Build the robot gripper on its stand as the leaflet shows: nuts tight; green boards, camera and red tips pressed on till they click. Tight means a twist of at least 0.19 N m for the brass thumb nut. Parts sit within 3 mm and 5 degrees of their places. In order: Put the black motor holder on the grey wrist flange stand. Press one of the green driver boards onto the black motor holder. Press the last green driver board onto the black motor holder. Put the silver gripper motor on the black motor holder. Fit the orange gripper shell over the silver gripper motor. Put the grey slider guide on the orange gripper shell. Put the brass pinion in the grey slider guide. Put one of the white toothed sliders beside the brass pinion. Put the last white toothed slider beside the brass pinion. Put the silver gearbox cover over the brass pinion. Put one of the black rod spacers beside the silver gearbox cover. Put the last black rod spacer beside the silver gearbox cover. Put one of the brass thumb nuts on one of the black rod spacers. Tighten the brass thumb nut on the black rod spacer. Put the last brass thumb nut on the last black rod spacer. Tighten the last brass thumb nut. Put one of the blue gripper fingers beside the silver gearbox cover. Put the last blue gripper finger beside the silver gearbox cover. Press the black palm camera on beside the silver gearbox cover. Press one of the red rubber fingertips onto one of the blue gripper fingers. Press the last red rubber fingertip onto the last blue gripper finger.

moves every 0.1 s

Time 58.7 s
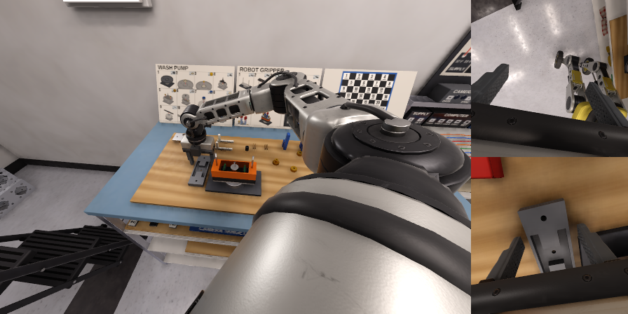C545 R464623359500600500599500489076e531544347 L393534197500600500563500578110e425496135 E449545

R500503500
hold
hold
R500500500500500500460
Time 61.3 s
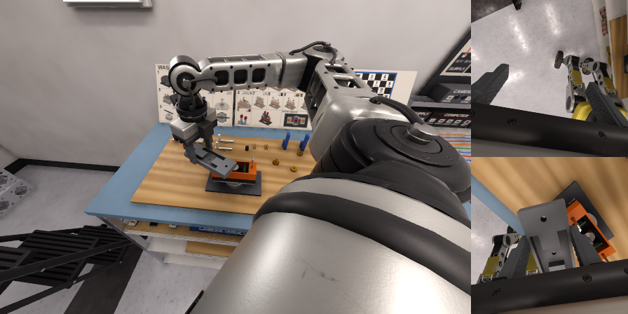C545 R474584330500600501550499587055e544531347 L393534197500600500563500578110e425495134 E449545

R511499467500462500500
R509499474499470500500
R506500482499479499500e499496500
R503501490499489499500
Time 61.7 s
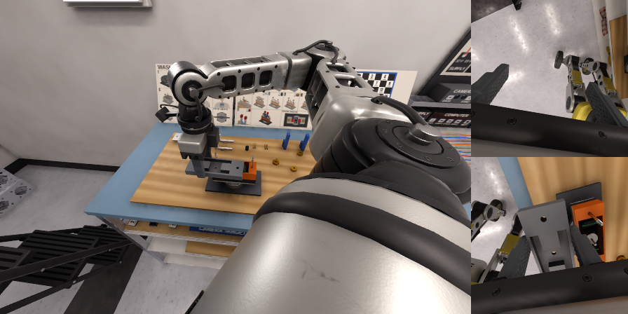C545 R478583320500600500511500599055e545530347 L393533197500600500563500578110e425495135 E449545

hold
R500499500500500500500
hold
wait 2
R511500516
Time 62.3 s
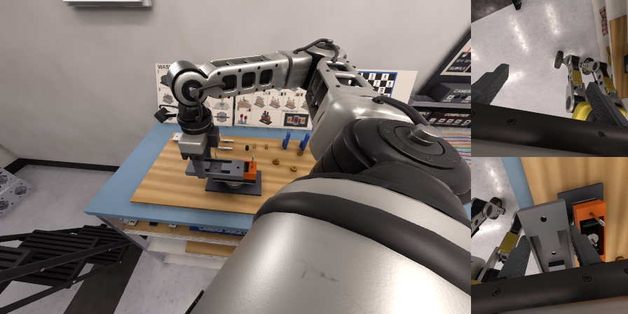C545 R478583320500600500510500599055e545529347 L393533197500600500563500578110e425495135 E449545

R521500533
R526500539
R524500537
R517502526
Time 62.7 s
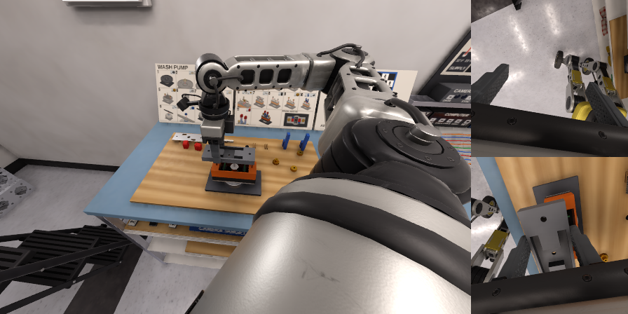C545 R487583335500600500510500599055e559531343 L393533197500600500563500578110e425495135 E449545

R510504515
R504505507
R501506502
R500506500
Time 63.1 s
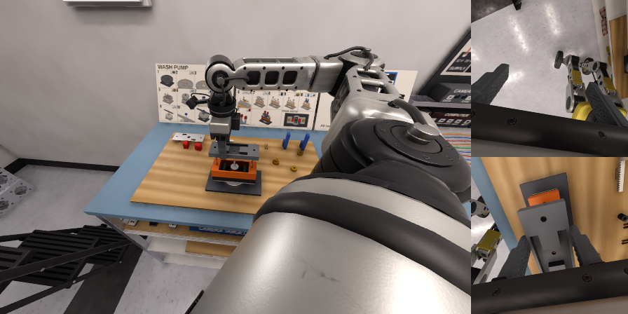C545 R490586339500600500510500599055e562532342 L393533197500600500563500578110e425495135 E449545

R500505499
R500505499
R500505500
R500503500
